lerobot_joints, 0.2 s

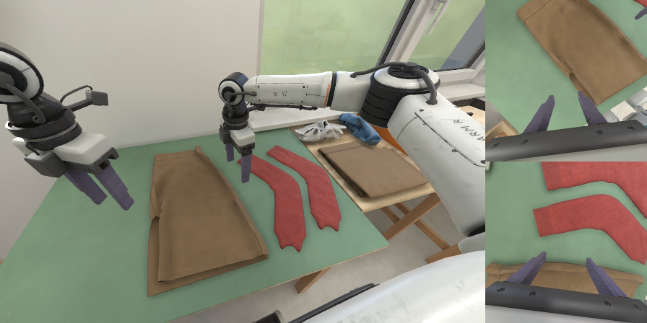R joints 97 27 -101 78 -83 84 132, 540 -153 69, 0 0 -100, -99 -13 0, 100. L joints 96 38 -82 101 -83 101 31, 453 163 160, 0 0 -100, -53 -85 0, 59. Torso joints 247. Base. Head -20 43. Camera 148 -28 481, 69 -25 -68, -34 -94 0
{"right_j1.pos": 96.6, "right_j2.pos": 27.5, "right_j3.pos": -101.1, "right_j4.pos": 78.3, "right_j5.pos": -82.7, "right_j6.pos": 83.6, "right_j7.pos": 132.2, "right_grip.pos": 78, "left_j1.pos": 95.9, "left_j2.pos": 38.1, "left_j3.pos": -81.8, "left_j4.pos": 100.7, "left_j5.pos": -83.0, "left_j6.pos": 100.7, "left_j7.pos": 31.5, "left_grip.pos": 46, "t1.pos": 246.6, "forward.pos": 0.0, "left.pos": 0.0, "turn_left.pos": 0.0, "pan.pos": -20.0, "tilt.pos": 43.0}

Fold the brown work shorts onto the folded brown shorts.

{"right_j1.pos": 97.0, "right_j2.pos": 27.7, "right_j3.pos": -101.0, "right_j4.pos": 79.8, "right_j5.pos": -82.6, "right_j6.pos": 83.8, "right_j7.pos": 135.0, "right_grip.pos": 76, "left_j1.pos": 94.8, "left_j2.pos": 36.6, "left_j3.pos": -82.1, "left_j4.pos": 99.6, "left_j5.pos": -84.3, "left_j6.pos": 100.0, "left_j7.pos": 24.0, "left_grip.pos": 49, "t1.pos": 246.6, "forward.pos": 0.0, "left.pos": 0.0, "turn_left.pos": 0.0, "pan.pos": -20.0, "tilt.pos": 43.0}
